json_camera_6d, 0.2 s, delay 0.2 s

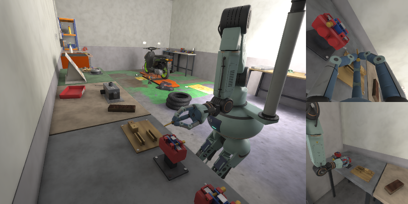R 92 80 599, -90 28 -34, -43 -72 54, 4, tips 0 -7 145, 10 6 145, -10 5 146. Base. Camera 428, 4 -92 -38
{"arm": {"position": [0.092, 0.080, 0.599], "rotation": [0.095, -0.630, -0.771, -0.431, -0.724, 0.538], "gripper": 0.004, "thumb": [0.000, -0.007, 0.145], "index": [0.010, 0.006, 0.145], "middle": [-0.010, 0.005, 0.146]}, "base": [0.000, 0.000, 0.000]}

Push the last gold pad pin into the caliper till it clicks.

{"arm": {"position": [0.134, 0.113, 0.571], "rotation": [0.271, -0.612, -0.743, -0.366, -0.779, 0.509], "gripper": 0.033, "thumb": [0.000, 0.019, 0.126], "index": [-0.024, -0.013, 0.113], "middle": [0.026, -0.013, 0.113]}, "base": [0.000, 0.000, 0.000]}
